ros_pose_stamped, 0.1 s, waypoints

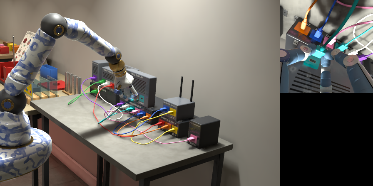R 617 -32 116, 48 4 -88, -5 100 2, 9, tips 0 -28 145, 3 2 146, -6 2 148. Base. Camera -424 -1419 653, 59 75 -28, 80 -60 6
pose: {position: {x: 0.6174, y: -0.0320, z: 0.1162}, orientation: {x: -0.024, y: 0.968, z: 0.016, w: 0.249}}
gripper: {position: 0.0091}
thumb: {thumb_x: 0.0000, thumb_y: -0.0282, thumb_z: 0.1451}
index: {index_x: 0.0027, index_y: 0.0017, index_z: 0.1457}
middle: {middle_x: -0.0060, middle_y: 0.0019, middle_z: 0.1477}
base: {forward: 0.0000, left: 0.0000, turn_left: 0.000}

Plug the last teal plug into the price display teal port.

pose: {position: {x: 0.6184, y: -0.0322, z: 0.1164}, orientation: {x: -0.017, y: 0.968, z: 0.011, w: 0.252}}
gripper: {position: 0.0384}
thumb: {thumb_x: 0.0000, thumb_y: -0.0002, thumb_z: 0.1311}
index: {index_x: -0.0313, index_y: -0.0183, index_z: 0.1107}
middle: {middle_x: 0.0330, middle_y: -0.0191, middle_z: 0.1087}
